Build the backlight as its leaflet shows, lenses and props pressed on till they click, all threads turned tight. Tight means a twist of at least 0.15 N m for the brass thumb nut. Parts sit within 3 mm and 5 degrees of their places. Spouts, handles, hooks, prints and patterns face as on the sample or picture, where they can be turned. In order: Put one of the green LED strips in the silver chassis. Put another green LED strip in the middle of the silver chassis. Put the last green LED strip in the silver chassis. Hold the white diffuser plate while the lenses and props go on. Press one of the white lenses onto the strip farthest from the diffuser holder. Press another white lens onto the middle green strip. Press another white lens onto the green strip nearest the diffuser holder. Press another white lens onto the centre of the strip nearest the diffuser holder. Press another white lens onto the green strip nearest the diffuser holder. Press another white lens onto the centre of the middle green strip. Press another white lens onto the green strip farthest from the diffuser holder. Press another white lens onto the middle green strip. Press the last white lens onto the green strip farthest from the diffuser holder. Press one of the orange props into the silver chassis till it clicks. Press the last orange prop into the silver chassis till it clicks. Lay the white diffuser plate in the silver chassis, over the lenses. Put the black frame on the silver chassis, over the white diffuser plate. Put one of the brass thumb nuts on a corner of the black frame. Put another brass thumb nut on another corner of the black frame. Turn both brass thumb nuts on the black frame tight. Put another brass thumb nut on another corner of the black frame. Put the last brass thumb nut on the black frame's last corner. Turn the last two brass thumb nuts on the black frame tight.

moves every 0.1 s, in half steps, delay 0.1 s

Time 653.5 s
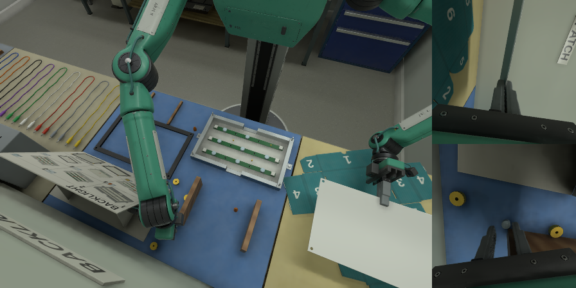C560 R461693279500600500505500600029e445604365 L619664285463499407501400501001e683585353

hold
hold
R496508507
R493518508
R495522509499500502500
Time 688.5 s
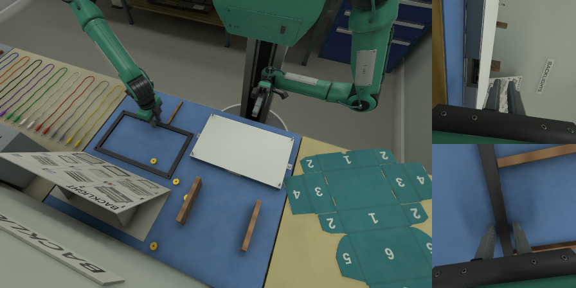C560 R430699386500600499539500592024e384591448 L536679381462500407499400501012e636662388

hold
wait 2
R502470501 L506480496500498500500
R502440501 L512462483503496499500
R504418501e494462525 L530464453509490499500
R504410501 L549480421514484496500
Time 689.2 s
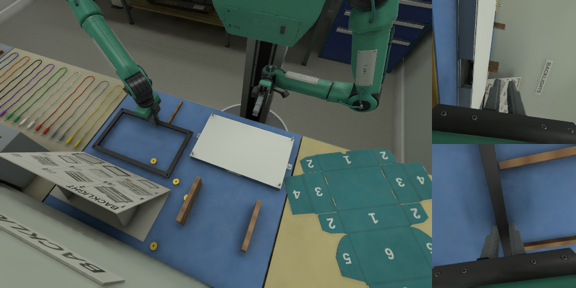C560 R430693386500600500539500592017e384589451 L537675379463501407499400500012e638662387

R513410498 L563488399518480496500e548466457
R530420497 L570488390525476495500e549462453
R566446492 L575488388530470497500e545462458
R599474488 L579490393536464499500e540464467
R623496486 L586492400544458500500e533472483
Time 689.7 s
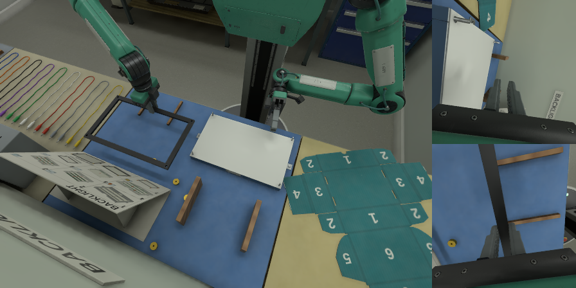C560 R436673385500600499539501592017e383582453 L553671354482520404497402480012e650653377

R631506484 L588494407549452504500e526484504
R633508485 L586494419552448509500e516490503
R633508487 L581494434553448513500
R633508487 L573496444550450521500
R631510486e576558371 L568496453548450526500
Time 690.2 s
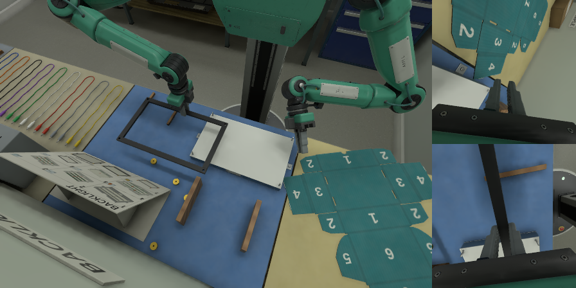C560 R469674381500600500539500592017e390594421 L574669330518560422519420443012e656647375

R631508484 L563496462547450530500e511488491
R631508484 L557494468544450533500e509490497
R631510486 L552494471541450535500
R629508486 L549494472541450537500e508494507
R626508487 L546494475540450538500e526474492
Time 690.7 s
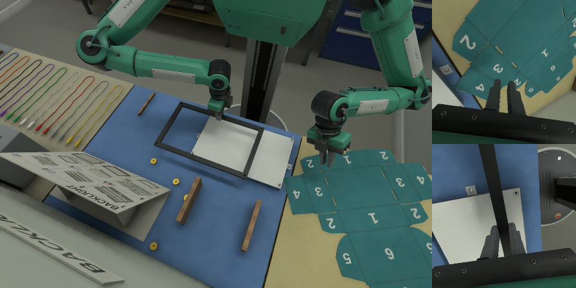C560 R504677377500600500539500592017e413610390 L590668320523590464565458437012e659645375

R619508489 L542492476537452535500e542454480
R594516491 L534492480530462529500e542454482
R563520495 L523492487522472522500e531462489
R528514499 L509494497513484513500e516480495
hold
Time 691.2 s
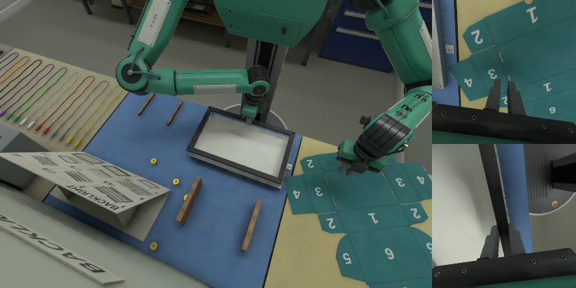C560 R532681374500600500539500592017e439620376 L600667313502600498592498461012e668636372

hold
R497498501497500501500
hold
hold
L499498502
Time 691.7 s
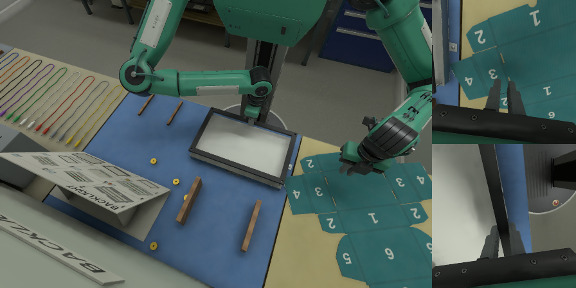C560 R533682373500600499539501592017e440621375 L600667313500600500593500463012e668635372

hold
R497498503
R494498504 L497498503
hold
hold
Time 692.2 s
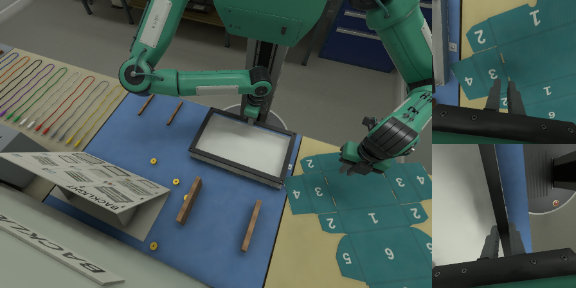C560 R532682374500600499539501592017e440620375 L600667313500600500593500463012e668635372

hold
R499500502
R501504503
R502508501
R502508501
R499510502
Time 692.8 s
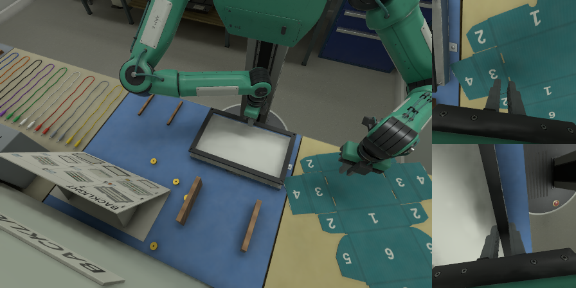C560 R532684374500600499539501592017e440621376 L600667313500600500593500463012e668635372

R499510502
R499510502
R499508502
R499510502
R499510502
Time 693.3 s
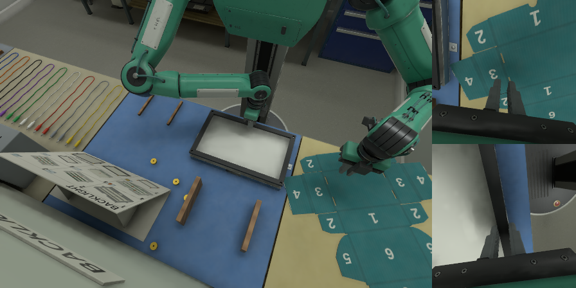C560 R532687374500600499539501592017e440622376 L600667313500600500593500463012e668635372

R499510502
R499508502
R499510502
R499510502
R499508502
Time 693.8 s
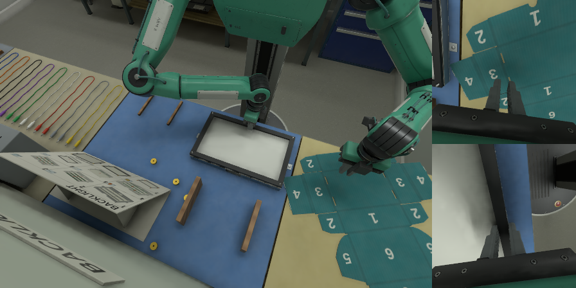C560 R532690374500600499539501592017e440624377 L600667313500600500593500463012e668635372

hold
R497500503500500500500
hold
hold
R499500502500500500510
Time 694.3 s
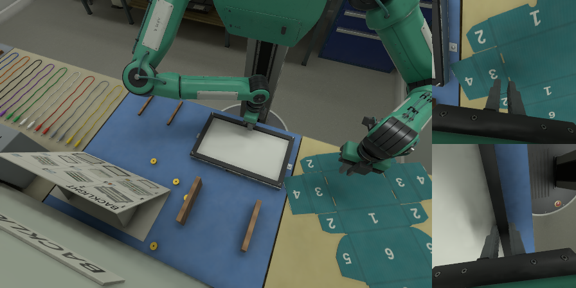C560 R532691374500600499539500592017e440624378 L600667313500600500593500463012e668635372

R499500502500500500509
hold
hold
R499492502
R499470502
R498452499500500500507
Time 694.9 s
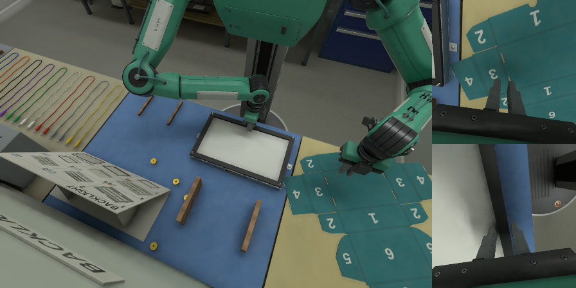C560 R532690374500600500539500592026e440624377 L600667313500600500593500463012e668635372

R494444494500498500500
R483450482499494502500
R464466456498488506500
R445482431499480510500
R428492411500474513500
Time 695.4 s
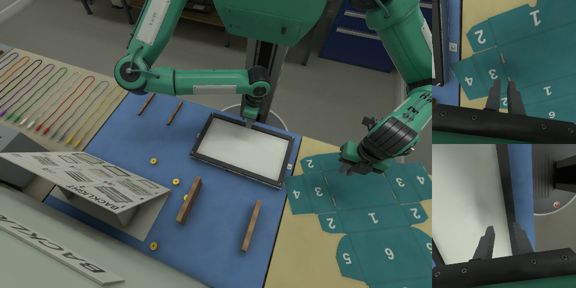C560 R529679369499600499534502594033e437616374 L600667313500600500593500463012e668635372

R421494400499472515500
R419494395497470516500
R417494395497470516500
R419494395498470514500
R419494395498470514500
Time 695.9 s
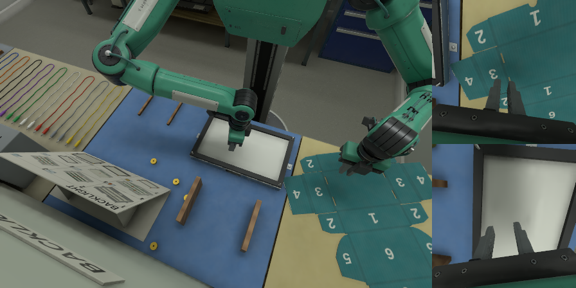C560 R509677343486599496509505599033e430602372 L600667313500600500593500463012e668635372

R419492395498470514500
R419492395497470516500
R419492395497470516500
R419494395497470516500
R419492395498470514500
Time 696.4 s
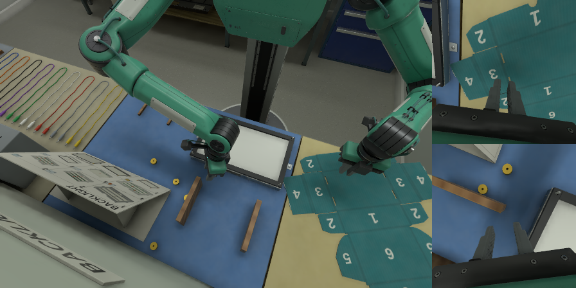C560 R487676314475596489481506598033e428592370 L600667313500600500593500463012e668635372

R421492396498470514500
R421492394496470513500
R421494394495468515500
R421494396497470516500
R428498405498472514500
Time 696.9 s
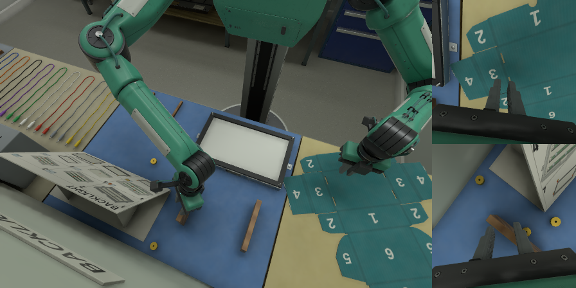C560 R466674286467592480455504589033e432588366 L600667313500600500593500463012e668635372

R440512426497480509500
R456528448498486506500
R469540467
R477546480497496501500
R481550487
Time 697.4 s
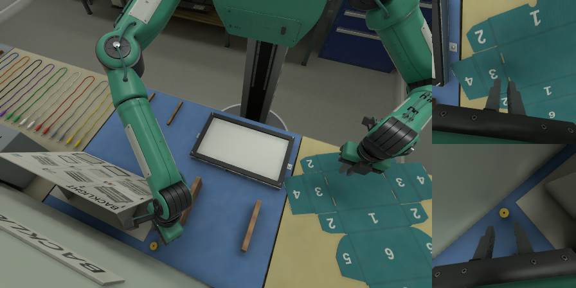C560 R451679267463589474441500581033e441593363 L600667313500600500593500463012e668635372

R480550489
R481548487
R484538491
R493520496
hold
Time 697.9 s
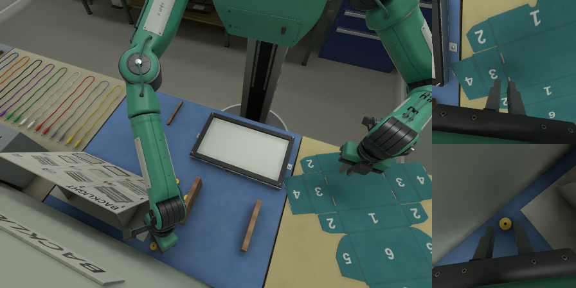C560 R446692263464589473440500580033e450603362 L600667313500600500593500463012e668635372

hold
hold
hold
hold
R500496506
hold
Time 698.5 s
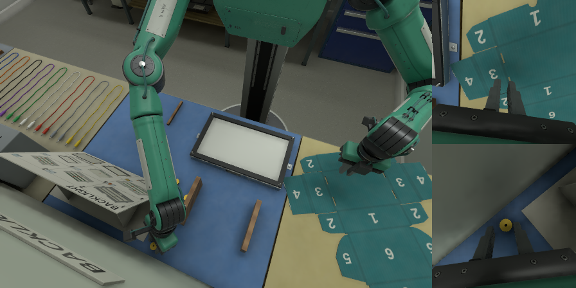C560 R446692263463589472440500580033e452604362 L600667313500600500593500463012e668635372

R501496504
hold
hold
R493506502
R487516502
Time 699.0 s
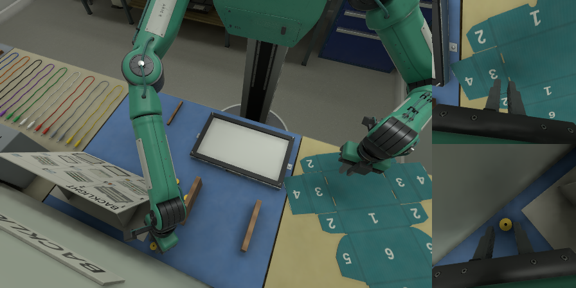C560 R446692263463589472440500580033e451603362 L600667313500600500593500463012e668635372

R485520499
R491516497
R496508499
hold
hold
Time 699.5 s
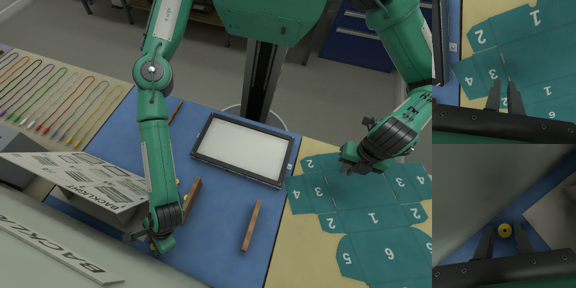C560 R444697262463589473440500580033e457608362 L600667313500600500593500463012e668635372

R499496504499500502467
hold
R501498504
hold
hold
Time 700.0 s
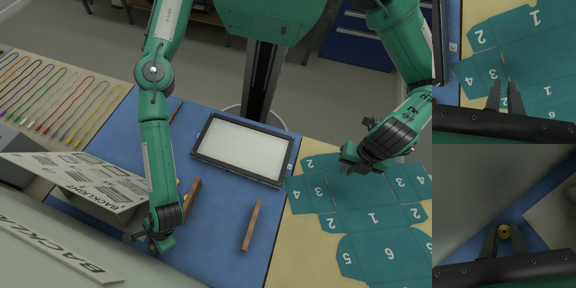C560 R443697262463589472440500580021e457608361 L600667313500600500593500463012e668635372

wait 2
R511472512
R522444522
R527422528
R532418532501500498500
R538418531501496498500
